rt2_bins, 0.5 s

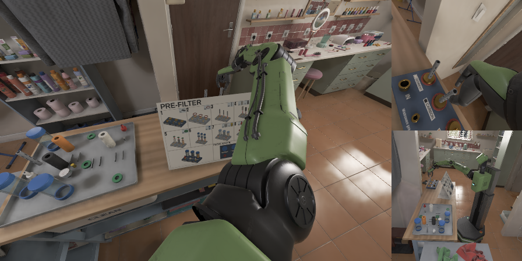R 456 -701 153, 0 0 -100, 100 -4 0, 15, tips 15 26 125, 15 68 125, 6 43 74, -10 40 66. Base. Head -49 48. Camera 102 -60 565, 44 -50 -75, -75 -66 0

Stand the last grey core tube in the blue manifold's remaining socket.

0 151 168 148 131 122 171 216 128 128 128 128 128 128 128 128 128 128 128 128 128 128 128 128 128
